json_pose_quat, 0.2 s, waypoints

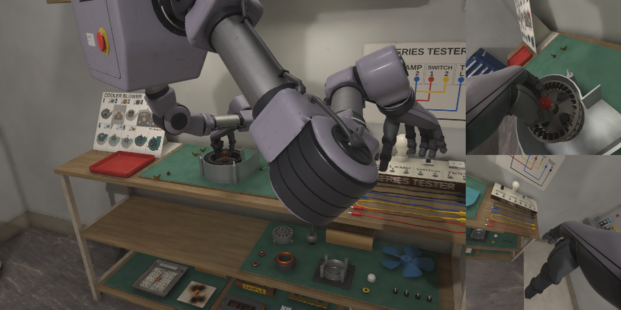R 380 -360 334, 0 0 -100, 100 0 0, 96, tips 15 -12 123, 26 105 124, 5 106 125, -16 106 122, -40 102 103. L 435 421 102, 2 -1 -100, 39 -92 1, 28, tips 15 -25 124, 22 -68 125, 5 -68 125, -11 -40 65, -27 -38 59. Base. Camera -295 -772 667, 50 78 -38, 82 -56 -8
{"right": {"position": [0.380, -0.360, 0.334], "rotation": [0.001, 0.707, 0.708, -0.001], "gripper": 0.096, "thumb": [0.015, -0.012, 0.123], "index": [0.026, 0.105, 0.124], "middle": [0.005, 0.106, 0.125], "ring": [-0.016, 0.106, 0.122], "little": [-0.040, 0.102, 0.103]}, "left": {"position": [0.435, 0.421, 0.102], "rotation": [0.005, 0.980, 0.198, 0.009], "gripper": 0.028, "thumb": [0.015, -0.025, 0.124], "index": [0.022, -0.068, 0.125], "middle": [0.005, -0.068, 0.125], "ring": [-0.011, -0.040, 0.065], "little": [-0.027, -0.038, 0.059]}, "base": [0.000, 0.000, 0.000]}

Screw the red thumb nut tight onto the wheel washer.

{"right": {"position": [0.380, -0.360, 0.335], "rotation": [0.000, 0.707, 0.708, -0.001]}, "left": {"position": [0.435, 0.423, 0.104], "rotation": [-0.004, 0.867, 0.499, 0.002], "thumb": [0.015, -0.026, 0.124], "index": [0.022, -0.067, 0.125]}}
